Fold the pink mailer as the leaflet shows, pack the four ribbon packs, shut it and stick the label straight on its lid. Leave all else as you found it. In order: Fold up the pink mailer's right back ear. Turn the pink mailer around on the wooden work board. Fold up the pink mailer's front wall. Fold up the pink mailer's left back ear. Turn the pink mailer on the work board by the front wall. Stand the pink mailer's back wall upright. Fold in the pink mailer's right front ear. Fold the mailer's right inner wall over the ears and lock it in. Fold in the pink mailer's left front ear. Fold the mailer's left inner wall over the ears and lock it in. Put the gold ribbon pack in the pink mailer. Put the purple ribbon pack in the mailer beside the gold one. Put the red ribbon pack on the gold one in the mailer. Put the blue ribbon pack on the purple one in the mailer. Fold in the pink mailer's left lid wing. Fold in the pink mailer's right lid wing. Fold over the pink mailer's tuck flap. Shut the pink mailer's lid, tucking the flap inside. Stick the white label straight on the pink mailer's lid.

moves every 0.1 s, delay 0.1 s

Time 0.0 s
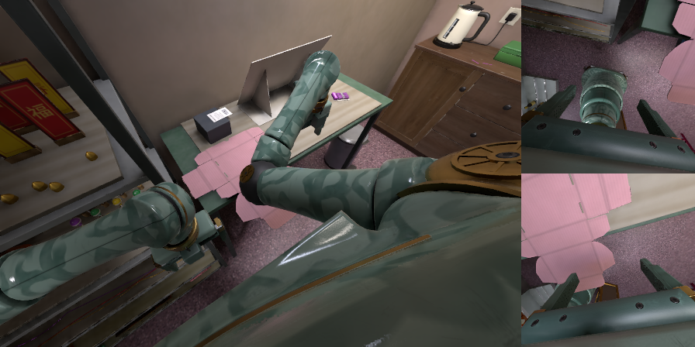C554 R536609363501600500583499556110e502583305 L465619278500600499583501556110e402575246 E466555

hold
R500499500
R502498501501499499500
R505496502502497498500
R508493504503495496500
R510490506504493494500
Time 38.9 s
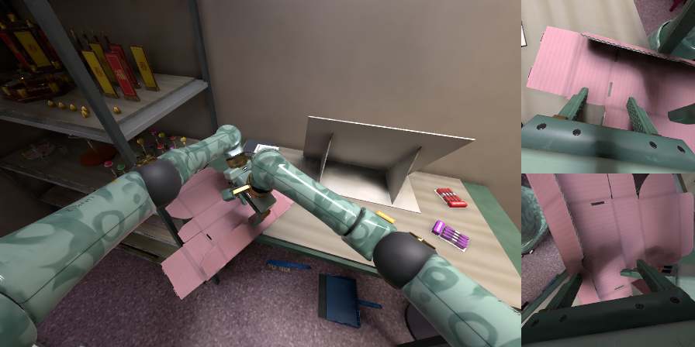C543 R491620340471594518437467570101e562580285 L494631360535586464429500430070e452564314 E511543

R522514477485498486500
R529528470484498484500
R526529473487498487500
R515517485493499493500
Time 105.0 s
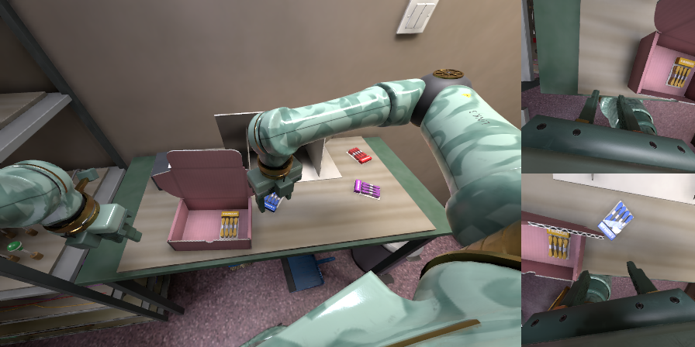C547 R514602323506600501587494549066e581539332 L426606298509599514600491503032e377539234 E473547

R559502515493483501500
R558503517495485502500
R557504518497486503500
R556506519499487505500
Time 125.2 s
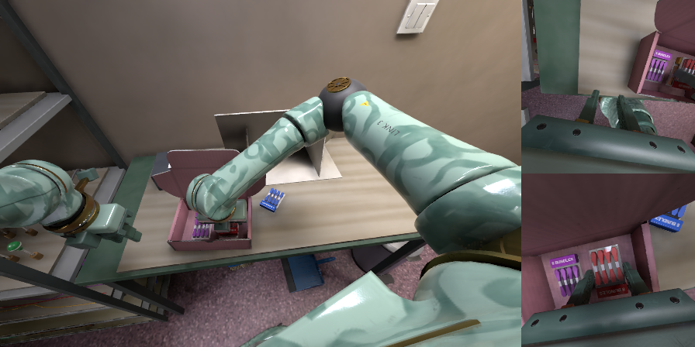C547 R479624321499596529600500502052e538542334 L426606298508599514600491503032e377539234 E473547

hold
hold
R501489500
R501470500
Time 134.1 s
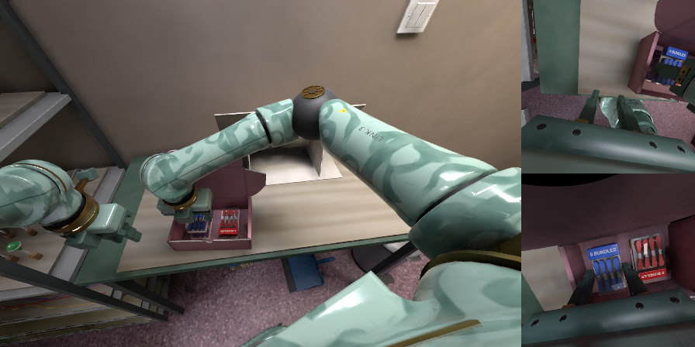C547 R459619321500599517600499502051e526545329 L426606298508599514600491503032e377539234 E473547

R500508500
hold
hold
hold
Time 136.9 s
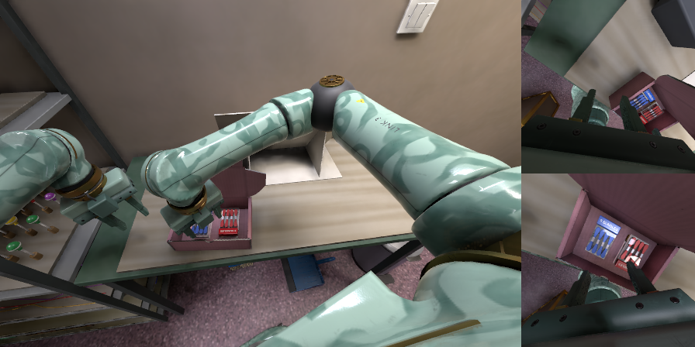C547 R467608311499599514575492566065e532541332 L426603308516599503576486564044e388566243 E473547

R516499491499448493500e513514502 L501496512494478496500
R515500492499448493500e512513502 L501496513494478496500
R514500493499448494500e511513501 L501496513495478496500
R514500495499448494500e512513501 L501496513495478496500
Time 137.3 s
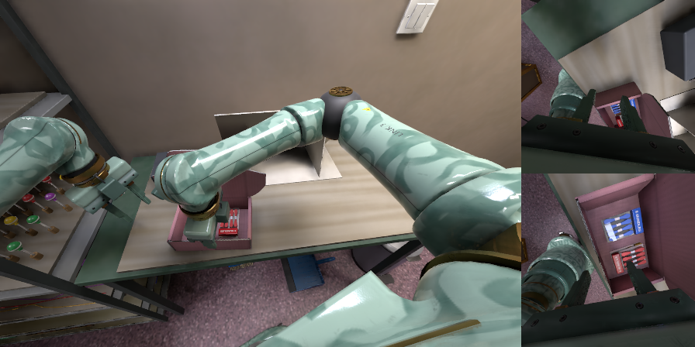C547 R475608306499599511496489599065e538546333 L426602315522598500546490588044e390562248 E473547

R513500496499447495500e512513500 L500495514494478495500
R512501497499447495500e512514500 L500495515494478495500
R511502498500447495500e511515499 L501495518494478496500
R511502499500448495500e511515499 L501494522495480496500
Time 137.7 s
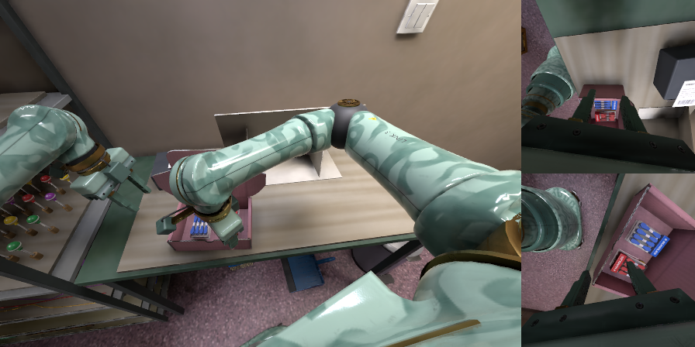C547 R480608305499600509426493567065e543552334 L426600321529596499514496599044e392559252 E473547

R511502499500449496500 L501493525497487498500
R509502500500453496500 L501494525499494499500
R506501500500470497500 L501496516500498500500
R502500499500487499500 L500498506
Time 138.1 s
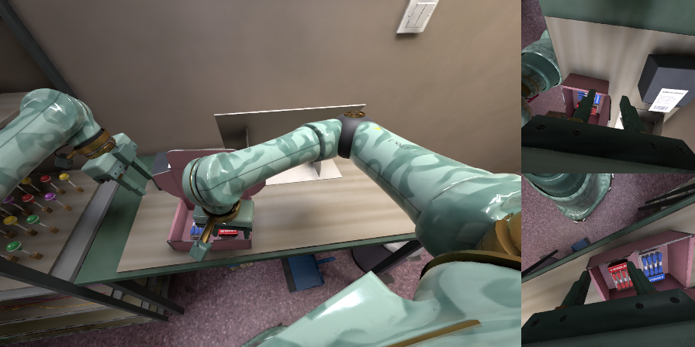C547 R484609305500600509400499509065e548558333 L426598330532595500497501600044e398555260 E473547

hold
hold
R501500500 L500499500
hold
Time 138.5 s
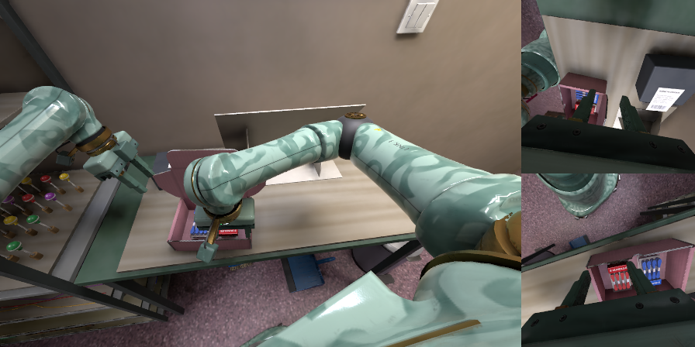C547 R485609304500600509400500497065e548558333 L426597332531595500497501600044e399555261 E473547

hold
hold
R500499500500500500480
hold
hold
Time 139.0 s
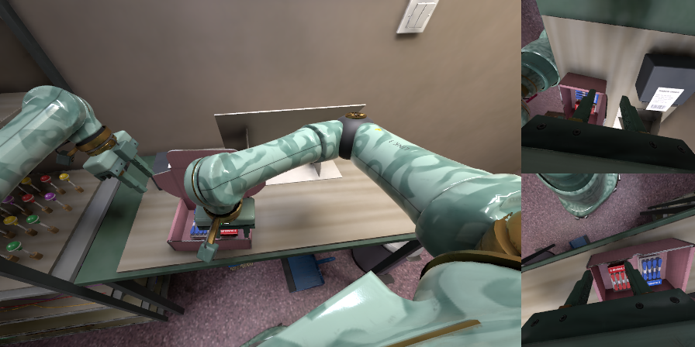C547 R485609305500600508400500498045e548558333 L426597332531595501497500600044e399555261 E473547

hold
R500504499 L500499511506498500500
R500513500500501500500 L500497531516494500500
R500518500500502499500 L508497534518494500500
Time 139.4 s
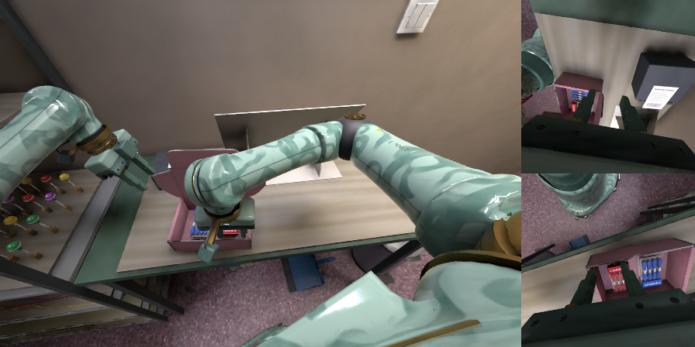C547 R485610305500600509400500498045e548559333 L426597336531595507495494600044e400555261 E473547

R500518500 L520497520511497500500
R500513499 L523499497499501500500
L516502474487504499500
L510505463484505497500
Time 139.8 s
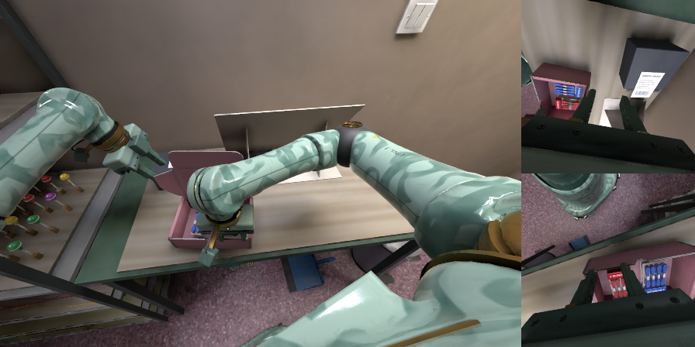C547 R484615305500600509400500500044e548563332 L432597341531594516493486599044e402558262 E473547

L508505461489504495500e486508486
L512503471494502491500
L519503488498501484500
L525503503499501481500
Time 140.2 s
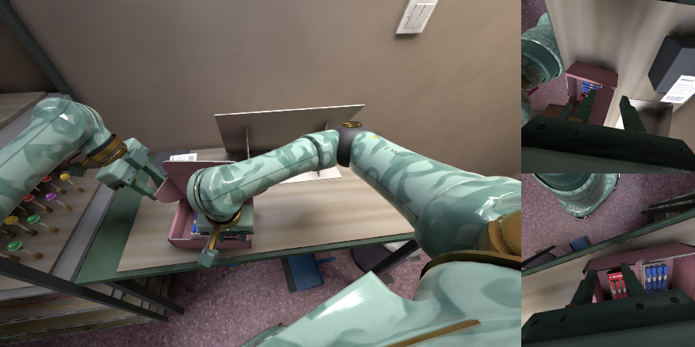C547 R484615305501600509400501500044e548563332 L437598327541591502496500600044e397560258 E473547

L526502510499500485500
L525501513500500491500
L523501516501499496500
L517500520505497499500
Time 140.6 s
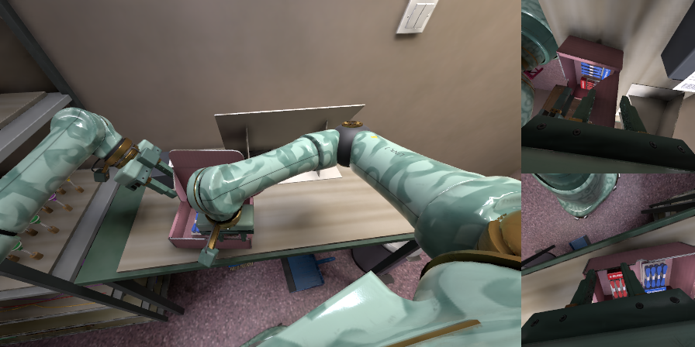C547 R485615305501600509400501500044e548563332 L447599331558582501497501600044e402564260 E473547

L510499524509494500500
L504500520509493500500
L501500512506495500500
L496501497499500500500
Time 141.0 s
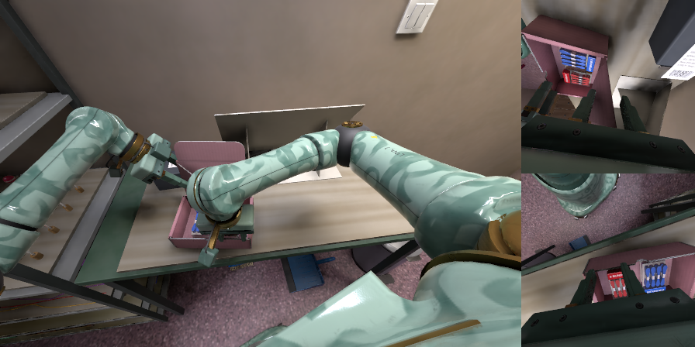C547 R484615305501600509400501500044e548563332 L451599339557581514490490599045e406566262 E473547

L490503478491506500500
L477503472490507506500
L462502481494504515500
L465502481498502516500e483492489
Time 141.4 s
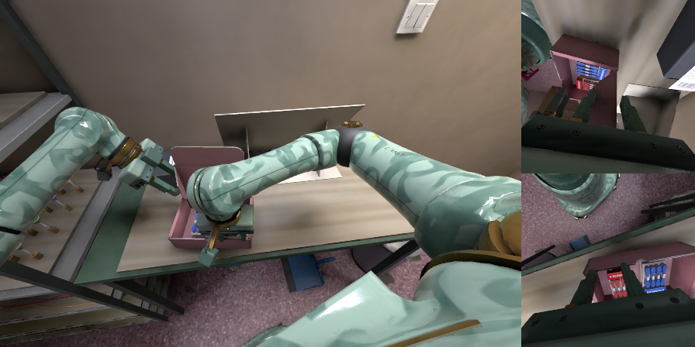C547 R484615305501600509400501500044e548563332 L445600331553585503496499600044e403564260 E473547

L484506468
L500511456499500501500
L506512452499500498500
L509513454
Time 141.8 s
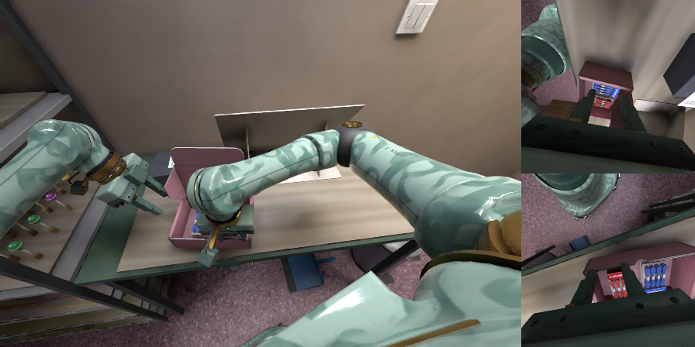C547 R484615305500600509400501500044e548563332 L439603317544590502497500600044e393565251 E473547

L515515458499500497500
L525517468499500496500e497520478
L537518483499500495500
L534521495500500495500
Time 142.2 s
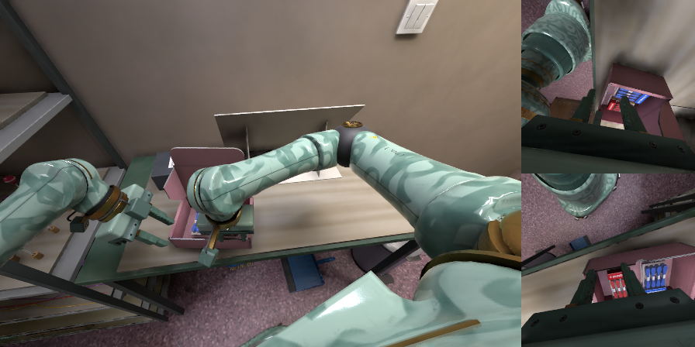C547 R485615305501600509400501500044e548563332 L448610301548588502497500600044e388572238 E473547

L518526499
L504524500
L499513500
hold
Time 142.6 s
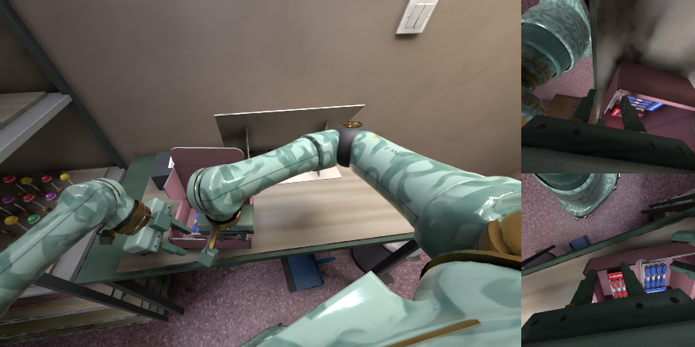C547 R484615305501600509400501500044e548563332 L455618301551586502497500600044e392580237 E473547

hold
L500500501
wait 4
L500500501
hold
hold
hold
R500509499 L500485503499502500500
